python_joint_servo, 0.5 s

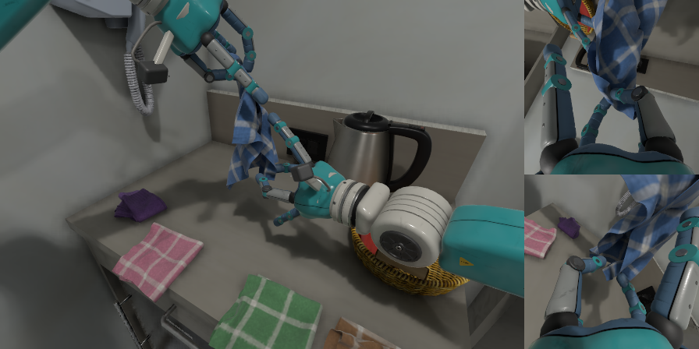R joints 47 15 -70 69 -141 -10 -79, 506 119 289, 43 90 -9, 90 -43 0, 26, tips 0 -19 123, 96 0 109, 0 20 123, -96 0 109. L joints 37 38 -20 117 51 -79 -9, 522 166 448, 57 -47 -67, -27 66 -70, 0, tips 0 7 120, 83 0 119, 0 -6 119, -76 0 121. Torso joints 521. Base. Head 17 32. Camera 162 27 507, 81 25 -52, 30 -95 0
right.servo_j([0.812, 0.260, -1.229, 1.204, -2.464, -0.176, -1.381])
right.gripper.move(0.026)
right.move_thumb(0.000, -0.019, 0.123)
right.move_index(0.096, 0.000, 0.109)
right.move_middle(0.000, 0.020, 0.123)
right.move_ring(-0.096, 0.000, 0.109)
left.servo_j([0.648, 0.664, -0.341, 2.035, 0.896, -1.382, -0.156])
left.gripper.move(0.000)
left.move_thumb(0.000, 0.007, 0.120)
left.move_index(0.083, 0.000, 0.119)
left.move_middle(0.000, -0.006, 0.119)
left.move_ring(-0.076, 0.000, 0.121)
torso.move(0.521)
base.move(0.000, 0.000, 0.000)
head.move(0.301, 0.550)

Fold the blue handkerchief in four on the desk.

right.gripper.move(0.014)
right.move_thumb(0.000, -0.012, 0.123)
right.move_index(0.096, 0.000, 0.108)
right.move_middle(0.000, 0.013, 0.123)
left.move_thumb(0.000, -0.002, 0.115)
left.move_index(0.085, 0.000, 0.117)
left.move_middle(0.000, 0.006, 0.111)
left.move_ring(-0.075, 0.000, 0.122)
base.move(0.000, 0.000, -0.001)
